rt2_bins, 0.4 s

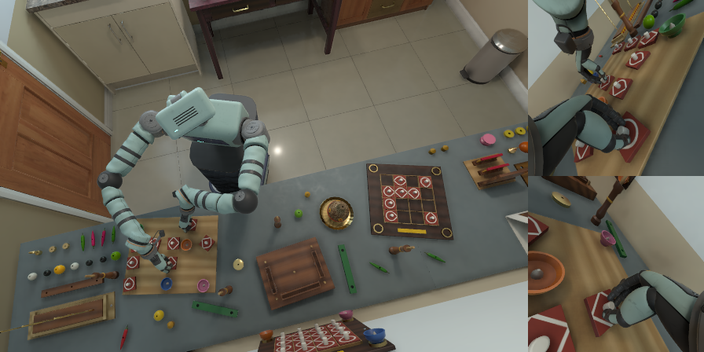R 697 -88 34, 0 0 -100, 80 60 0, 13, tips 13 27 105, 20 53 105, 5 53 105. L 514 -42 33, 0 0 -100, -99 14 0, 15, tips 13 -25 105, 20 -51 106, 5 -53 106. Base. Camera 634 412 1182, -33 -12 -94, -17 98 -7

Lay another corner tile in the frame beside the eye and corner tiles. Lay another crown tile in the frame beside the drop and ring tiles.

0 128 128 128 128 128 128 255 128 130 128 128 128 128 128 127 128 128 128 127 128 128 128 236 128 128 128 128 128 128 128 133 128 128 128 128
